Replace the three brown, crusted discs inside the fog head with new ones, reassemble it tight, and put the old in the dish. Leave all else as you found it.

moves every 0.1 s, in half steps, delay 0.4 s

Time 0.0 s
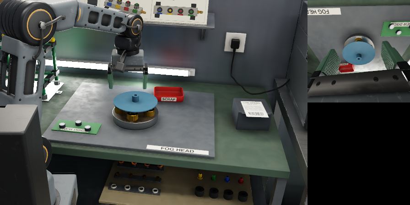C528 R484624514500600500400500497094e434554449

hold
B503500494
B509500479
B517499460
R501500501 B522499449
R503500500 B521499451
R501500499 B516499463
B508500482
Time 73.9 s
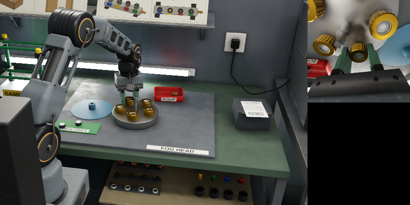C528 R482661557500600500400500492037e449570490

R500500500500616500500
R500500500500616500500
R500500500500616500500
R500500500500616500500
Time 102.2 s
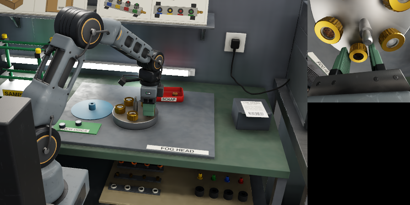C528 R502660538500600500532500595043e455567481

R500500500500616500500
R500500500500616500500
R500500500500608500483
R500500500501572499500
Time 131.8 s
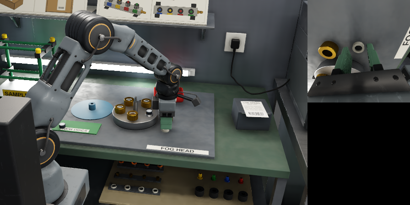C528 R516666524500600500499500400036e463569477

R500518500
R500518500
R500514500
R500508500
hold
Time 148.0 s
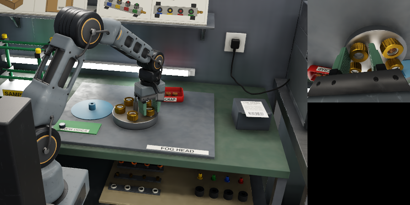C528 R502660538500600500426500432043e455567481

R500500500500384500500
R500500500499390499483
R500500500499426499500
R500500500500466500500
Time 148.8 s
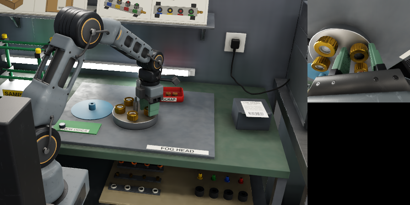C528 R502660538500600500558500418043e455567481

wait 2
R500498500500548500500
R500500500500598500500
R500500500500616500500
R500500500500616500500
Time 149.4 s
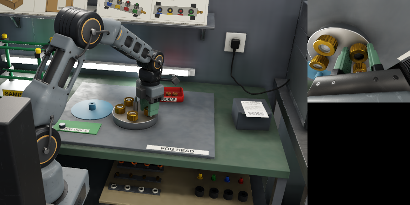C528 R502660538500600500558500419037e455567481

R499500501500616500500
R499500501501616501500
R499500501503616500500
R499500501501616499500
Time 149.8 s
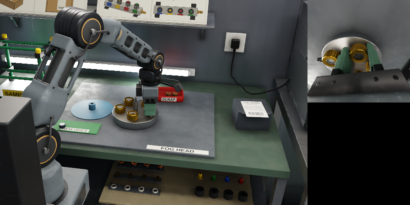C528 R502660538500600500482500402037e455567481

R499500501501616499500
R500500503501616499500
R500500503501616499500
R500500503501616499500
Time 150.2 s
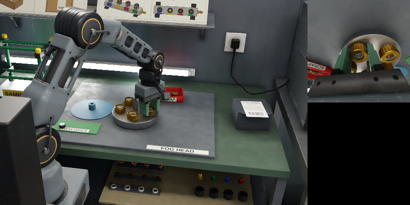C528 R502661538500600500413500450037e455567481

R501500501501616499500
R501500501501616499500
R501500501501616499500
R501500501501614499500
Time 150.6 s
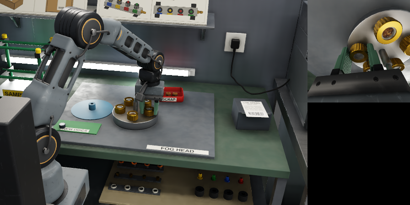C528 R501661538499600500407500536037e455567481

R501500501500616500500
R501498501500618500500
R501498501500616500500
R501500501500616500500
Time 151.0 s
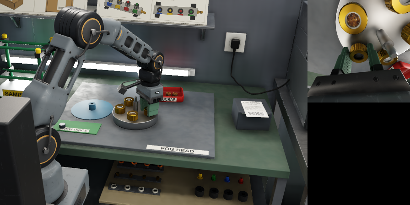C528 R501661538500600500467500594037e455567481

R501500501500616500500
R500500500500616500500
R500500500500616500500
R500500500500616500500
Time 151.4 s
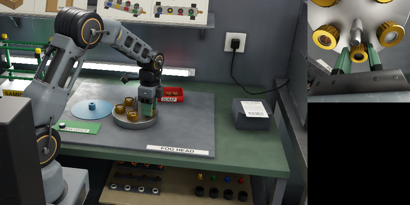C528 R501661538500600500552500586037e455567482

R500500500500616500500
R500500500500610500510
R500500500500574500506
R500498500500526500500
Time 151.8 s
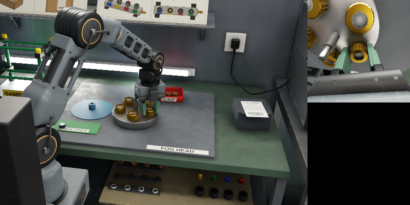C528 R501661538500600500599500515037e455567482

R500498500500462500500
R500500500500410500500
R500500500500386500500
R500500500500384500500
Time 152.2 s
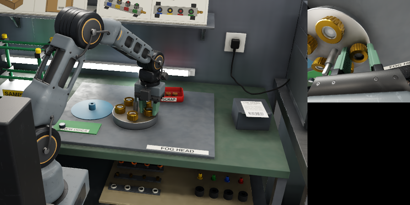C528 R502661538500600500592500462040e455567482

R500500500500384500500
R500500500500384500500
R500500500500384500500
R500500500500384500500
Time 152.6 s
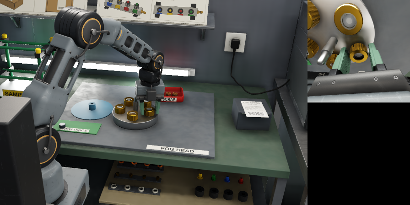C528 R502661538500600500593500537043e455567481

R500500500500386500500
R500500500499386499500
R500500500499384499500
R500500500500382500500
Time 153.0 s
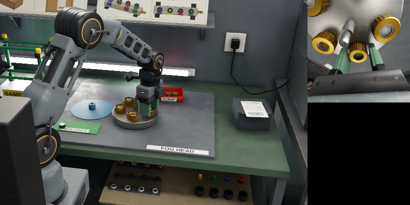C528 R502661538500600500531500595043e455567481

R500500500500384500500
R500500500500384500500
R500500500500384500500
R500500500500386500500
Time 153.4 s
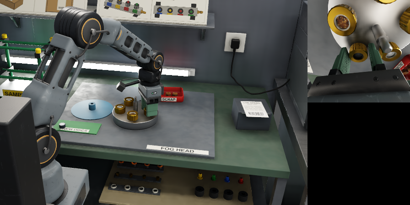C528 R501661538500600500447500585043e455567481

R500500500499384499500
R500500500499382499500
R500500500500384500500
R500500500500384500500
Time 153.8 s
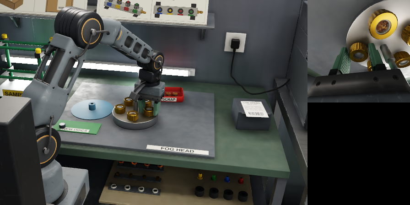C528 R502661538500600500401500514043e455567481

R500500500499384499500
R500500500499384499500
R500500500500386500500
R500500500500384500500
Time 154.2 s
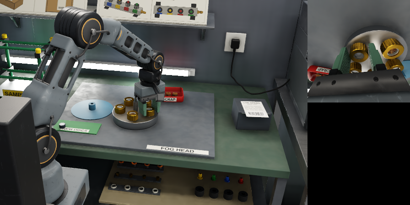C528 R502661538500600500427500432043e455567481

R500500500500384500500
R500500500500390500483
R500500500500428500500
R500500500500468500500
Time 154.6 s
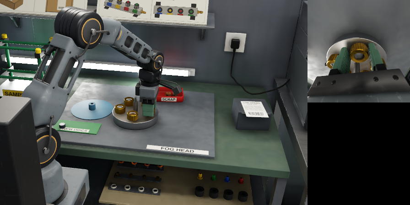C528 R502661538500600500505500400043e455567481

R500498500500490500500
hold
hold
R500498500500500500500
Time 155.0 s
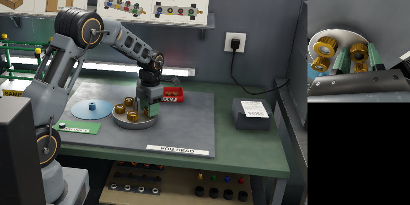C528 R502661538500600500557500418037e455567481

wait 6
R500498500500548500500
R500498500500598500500
R500498500500614500500
R500498500500614500500
R500498500500616500500
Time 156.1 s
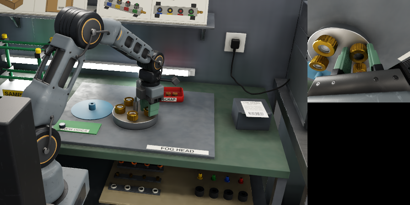C528 R502661538500600500546500411037e455567481

R500498500500618500500
R500498500500616500500
R500498500500616500500
R500498500500616500500
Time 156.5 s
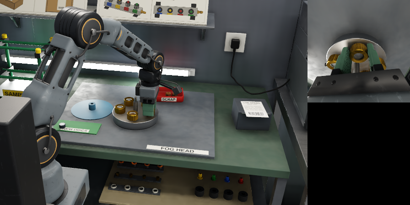C528 R502661538500600500462500408037e455567481

R500498500500616500500
R501498501501616499500
R501498501501616499500
R501498501501616499500
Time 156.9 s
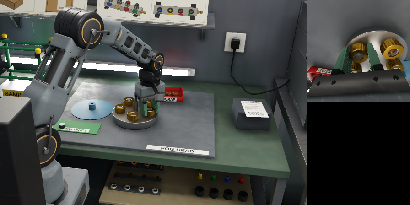C528 R502661538500600499404500471037e455567482

R501498501501616499500
R501498501501616499500
R501498501501616499500
R501498501501616499500
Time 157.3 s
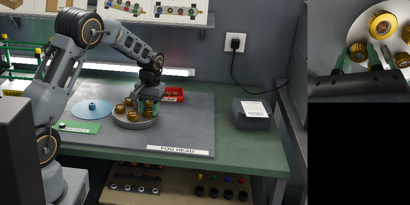C528 R501661538500600499416500555037e455567482

R501498501501616499500
R501498501501616499500
R501498501500616500500
R501498501500614500500
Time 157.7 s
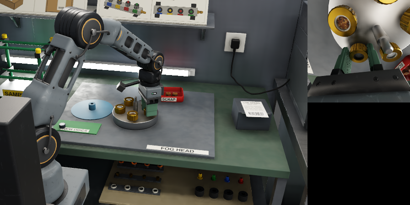C528 R501661538500600500489500599037e455567482

R500498500501614499500
R500498500501616499500
R500498500501616499500
R500498500501616499500
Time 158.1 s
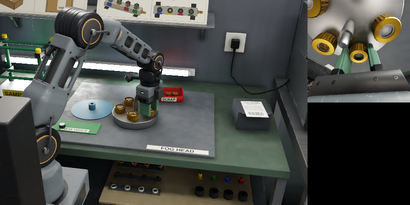C528 R501661538500600500569500572037e455568482

R500498500501610499510
R500498500501572499506
hold
R500498500500462500500
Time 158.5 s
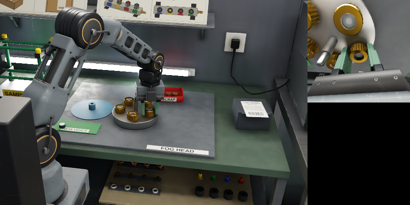C528 R501661538500600500600500493037e456568482

R500498500500410500500
R500500500500388500500
R500500500500384500500
R500500500500382500500
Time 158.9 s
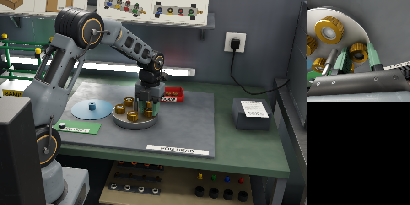C528 R502661538500600500596500473043e456567482

R500500500500384500500
R500500500500384500500
R500500500500384500500
R500500500500384500500
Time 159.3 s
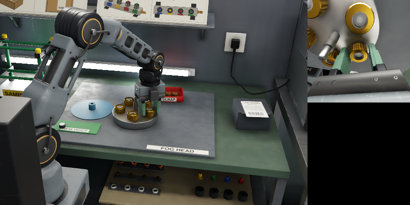C528 R502661538500600500583500556043e455567482

R500500500500384500500
R500500500500384500500
R500500500500382500500
R501500499500382500500
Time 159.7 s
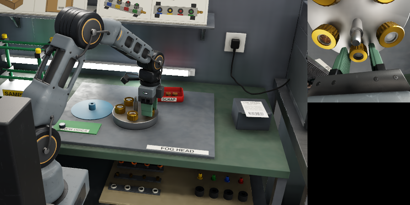C528 R502661538500600500509500600043e455567482

R501500499500390500483
R500500500500428500500
R499500501500468500500
R500500500500490500500
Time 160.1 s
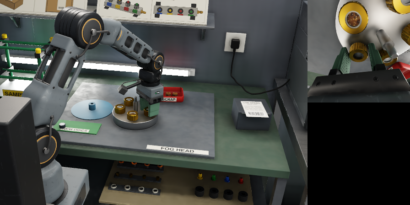C528 R502661538500600500428500570043e455567482

hold
hold
hold
hold
